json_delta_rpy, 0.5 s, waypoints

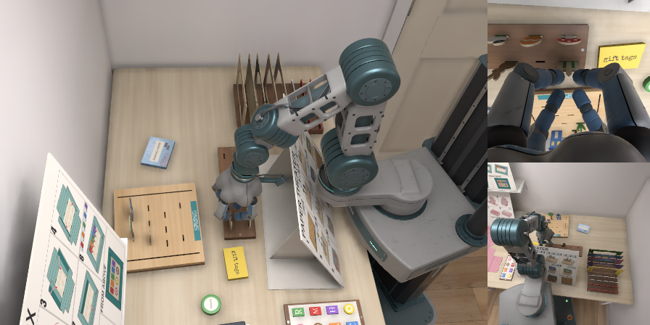R 463 -128 899, 10 -3 -99, 89 45 8, 23, tips 0 -21 157, 21 0 157, 0 21 157, -21 0 157. Base. Camera 776 471 2017, -29 -52 -80, -91 40 7

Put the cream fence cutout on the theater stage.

{"arm": {"position": {"x": 0.6, "y": -0.3, "z": -22.8}, "rotation": {"roll": -0.2, "pitch": 0.7, "yaw": -0.5}, "thumb": {"thumb_x": 0.0, "thumb_y": 0.6, "thumb_z": 0.0}, "index": {"index_x": -0.2, "index_y": 0.0, "index_z": -0.1}, "middle": {"middle_x": 0.0, "middle_y": 0.1, "middle_z": 0.0}, "ring": {"ring_x": -0.1, "ring_y": 0.0, "ring_z": 0.0}}}
